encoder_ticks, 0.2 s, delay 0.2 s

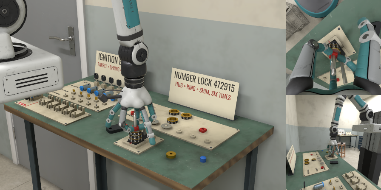R joints -2 46 124 0 10 -7, 455 17 47, 0 0 -100, 99 17 0, 18, tips 0 -17 132, 93 -30 143, 10 14 132, -10 13 132, -97 -31 142. Torso joints 869. Base. Camera -225 -894 593, 58 74 -35, 78 -62 -1
2021,2568,3454,2046,2167,1965,18,0,-17,132,93,-30,143,10,14,132,-10,13,132,-97,-31,142,869,0,0,2048

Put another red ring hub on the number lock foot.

2022,2564,3455,2046,2170,1963,20,0,-18,132,93,-30,143,10,15,132,-11,14,132,-97,-31,142,869,0,0,2048
